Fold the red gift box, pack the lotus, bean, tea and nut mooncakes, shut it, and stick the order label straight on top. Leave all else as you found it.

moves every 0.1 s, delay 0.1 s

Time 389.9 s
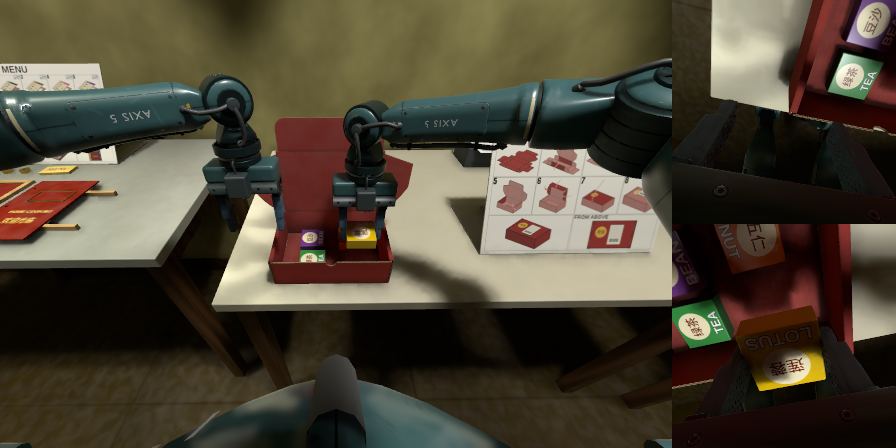C542 R509595339500599486600500501057e571524309 L458579334501599488600499501078e396525294 E500542

R498536506 L480492498
R500533504 L493497499500500500503
R500528502
R500522501
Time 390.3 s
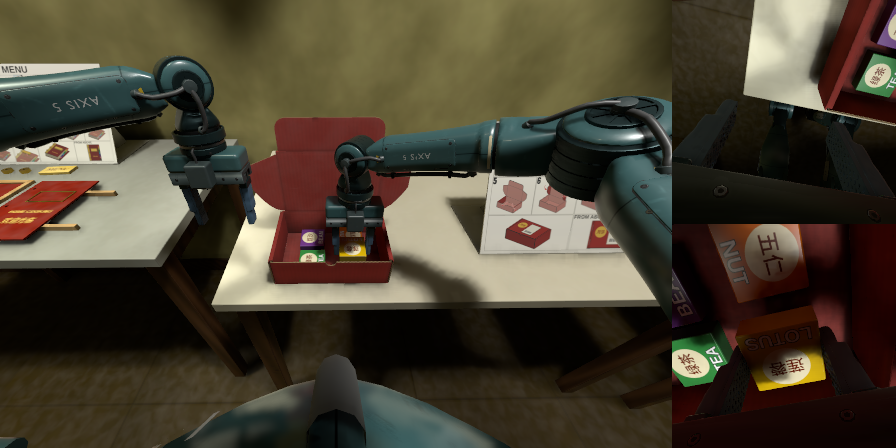C542 R508609341500599487600500501057e569532310 L450576333501599488600499501081e393524291 E500542

R500512501
R501505500501500500513
hold
hold
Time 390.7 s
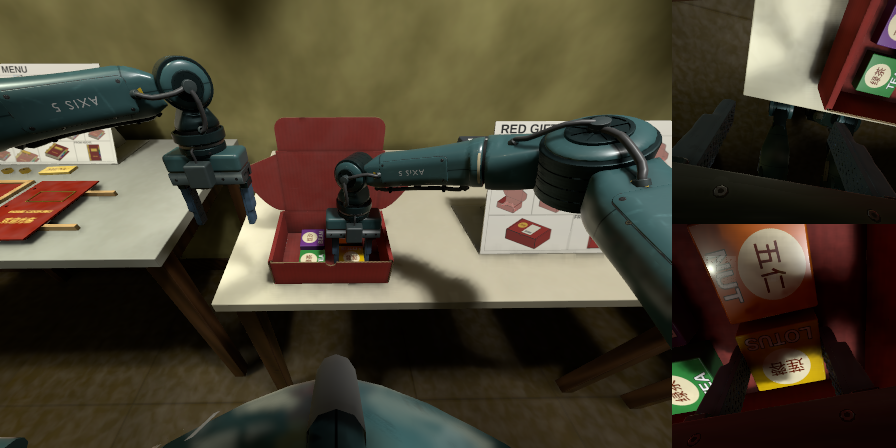C542 R508614341500599487600500501063e569534311 L450576333501599488600500501081e393524291 E500542

hold
R500497500e498495500
R500483499
R499468497
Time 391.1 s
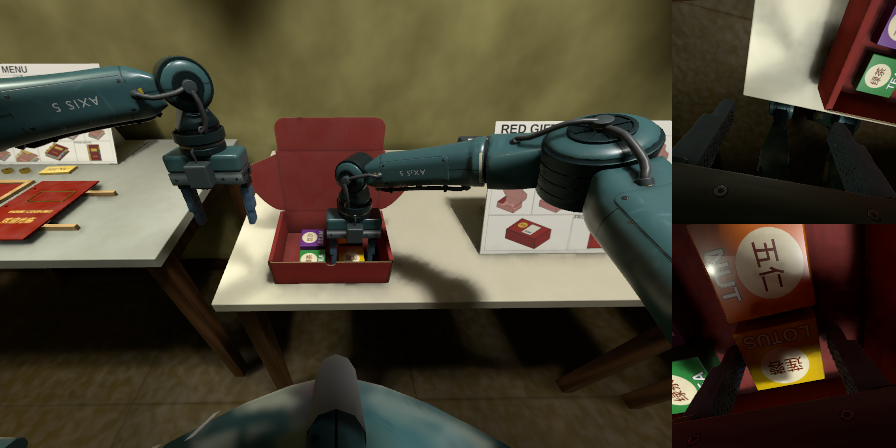C542 R508613341500599487600500501070e569531310 L450576333501599488600500501081e393524291 E500542

R501461494
R504461492499500500503
R507463488
R511464485500500500510
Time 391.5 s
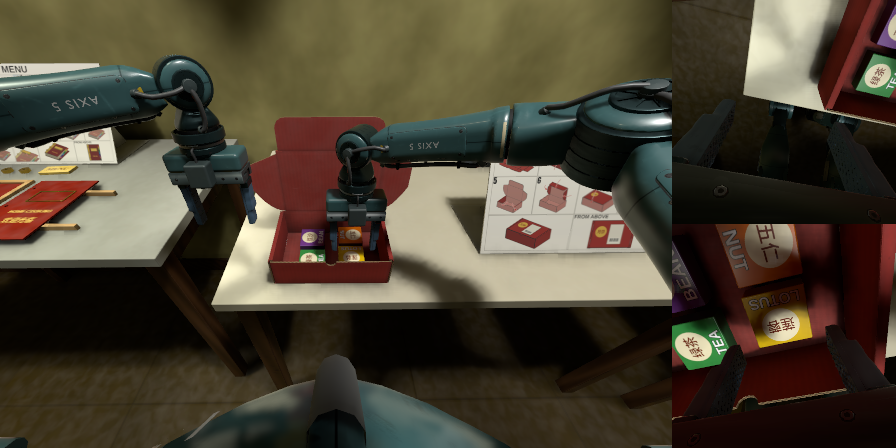C542 R509597339500599487600500501073e573523308 L450575333501599488600500501081e393524291 E500542

R515466480e521476488
R517469478
R511482486
R504493495
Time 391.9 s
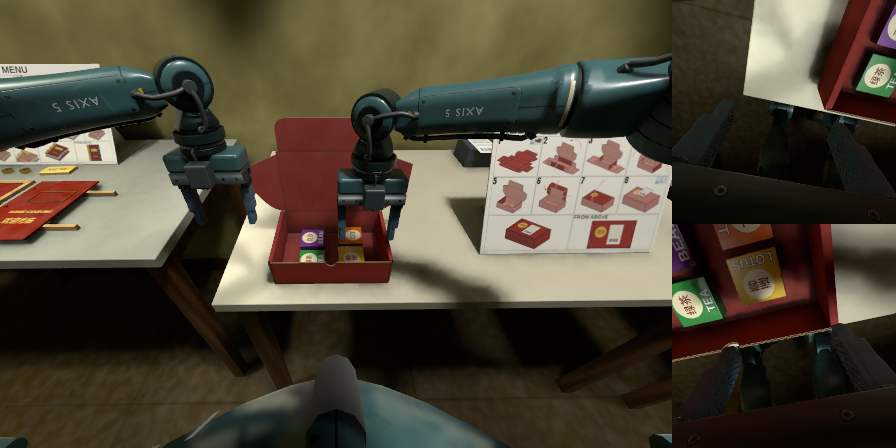C542 R516583331500599488600500501080e582515303 L450576333501599488600500501081e393524291 E500542

hold
hold
R506497504499506500500 L500497503499493500500
R513494508499513500495 L499495506499485500494
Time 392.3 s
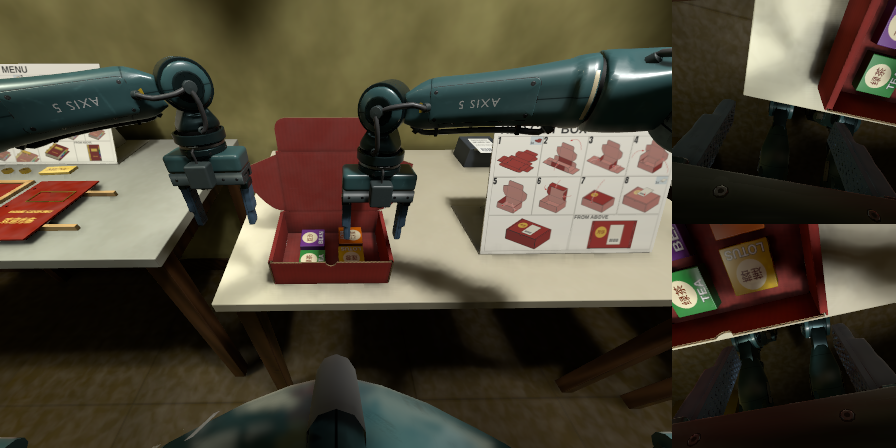C542 R516583330500599487600500501080e582515303 L450576333501599488600500502081e393524291 E500542

R516492511499517500500 L499494507499482500500
R516491510499517500495 L499494506499482500493
R516491510499516500500 L499494506498482500500
R516492510499516501496 L499494506498482499496
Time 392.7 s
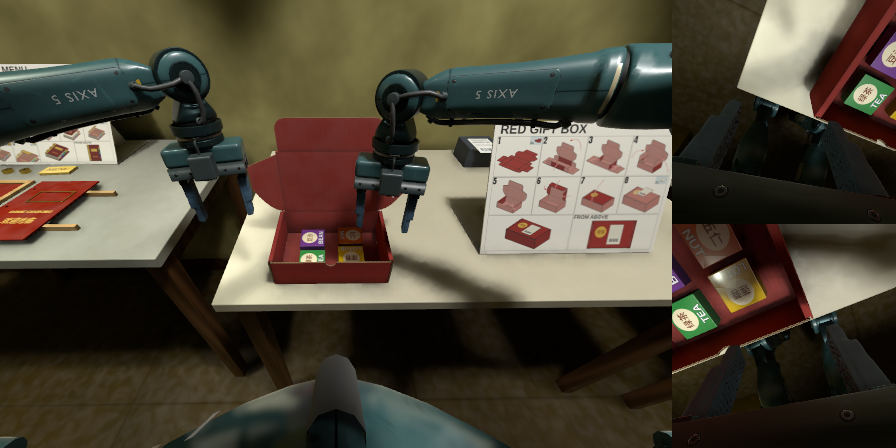C542 R523579335497599486597500477071e587514300 L450573336504599487596500528071e394523292 E500542

R515492510498516501500 L499495507499482499500
R515491510498516500496 L499495507499482500495
R515491510499516500500e506494494 L499495506499482500500
R515492510499516500495 L499494506499482500496
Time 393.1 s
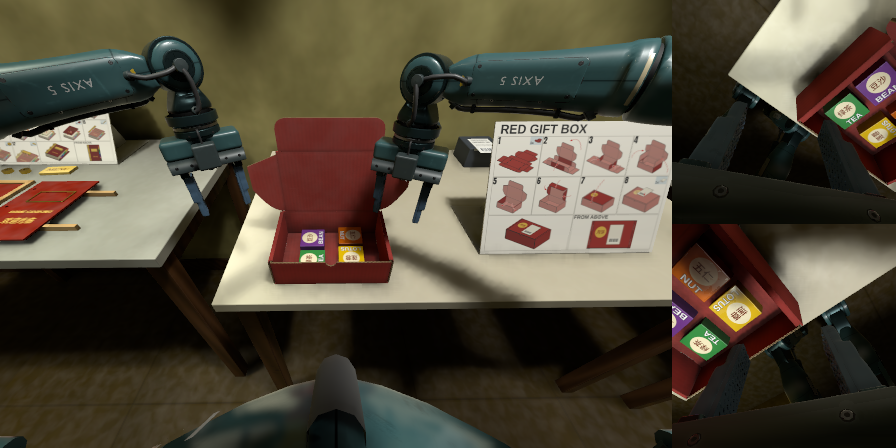C542 R529575339493599485589500454063e591513298 L450571339508599486585500553062e394522292 E500542

R515491510499516500500 L498494507499482500500e501494499
R516491511499517500496 L499494507499482500496
R516491511499517500500 L499494507499482499500
R515492510499516500495 L499495506499482499495
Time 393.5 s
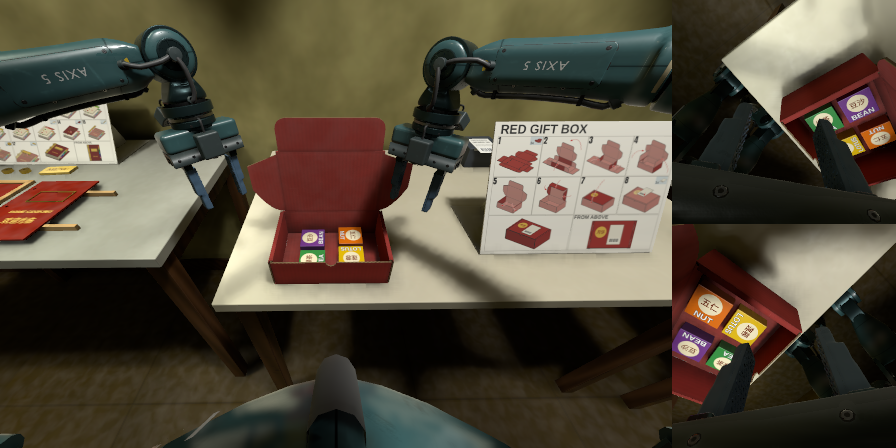C542 R536572343489598486575499434054e593512296 L449568341512599488568501573054e394521291 E500542

R514492510499516500500 L499495507499482500500
R515492511499516500496 L499494508499482500496
R512492513499516501500 L501494510499482499500
R508492514499516501496 L502494512499482499496
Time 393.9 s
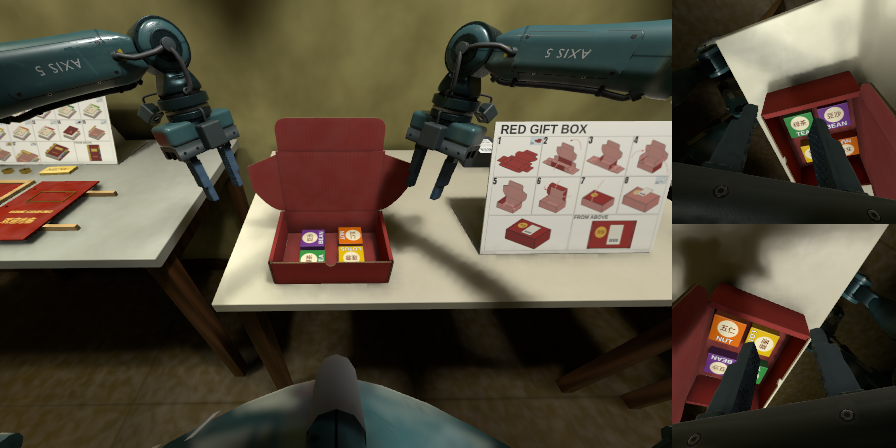C542 R542568348486598487557498418045e595511295 L449566345515598490546502589045e395520291 E500542

R504493516499516500500 L504494515499483500500
R501493519499517500500 L505494517499482500500
R497494521499517500500 L506494520498482500500
R494494522498516500500 L507494522499482499500
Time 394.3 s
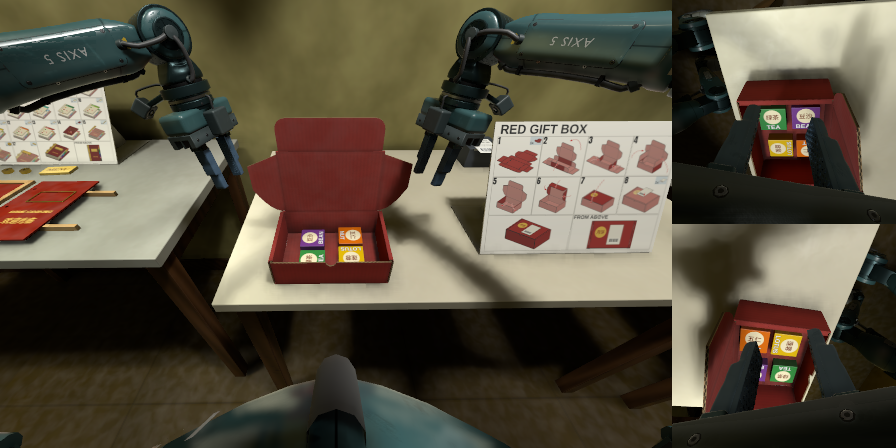C542 R543565356482598490535497407041e591511297 L451563351518598493521503598041e400518294 E500542

R491494524499516500500 L509495524499482499500e519494510
R490494525499516500500 L509495525499482500500
R491494524499516500500 L509494524499482500500
R492495522499515500500 L509494522499483500500
